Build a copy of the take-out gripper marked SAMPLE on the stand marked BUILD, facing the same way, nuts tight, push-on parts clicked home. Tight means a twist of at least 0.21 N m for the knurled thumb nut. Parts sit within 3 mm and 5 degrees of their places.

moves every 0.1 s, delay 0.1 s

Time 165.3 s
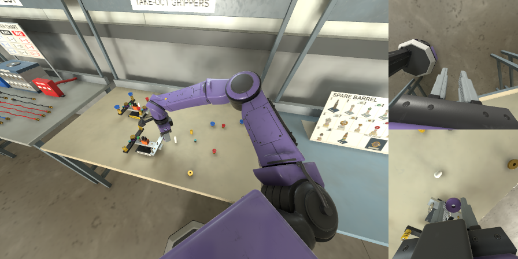C548 R459635355501600500549500413033e533551331 L372612240500600500428500570026e387582161 E470548

R465507497
R482512499
R494512501
hold
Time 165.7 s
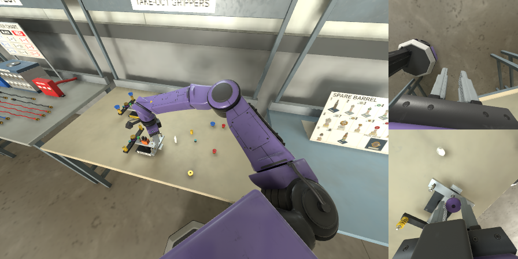C548 R450639354500600500550500414033e525555329 L372612240500600500428500570026e387582161 E470548

hold
hold
R500503500
R501506500
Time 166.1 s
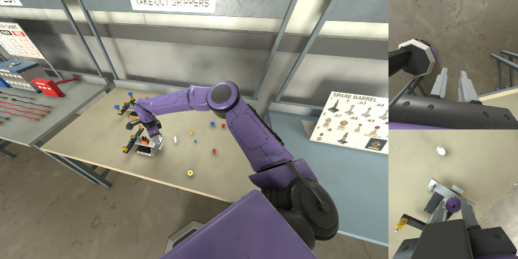C548 R450639354500600500550500414033e525556329 L372612240500600500428500570026e387582162 E470548

R501508500
R501508501
R500508501
R500507500
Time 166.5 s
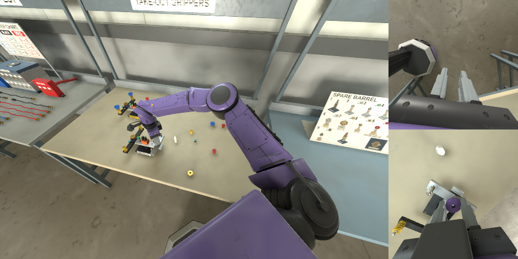C548 R450642355500600500550500414033e524557330 L372612240500600500428500570026e387582161 E470548

hold
hold
hold
hold
R500505500
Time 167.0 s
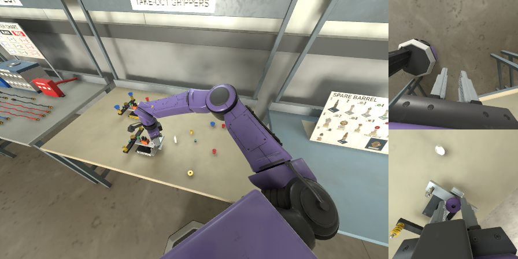C548 R450643354500600500550500414033e524558330 L372612240500600500428500570026e387582161 E470548

R500510500
R500513500
R500511500
hold
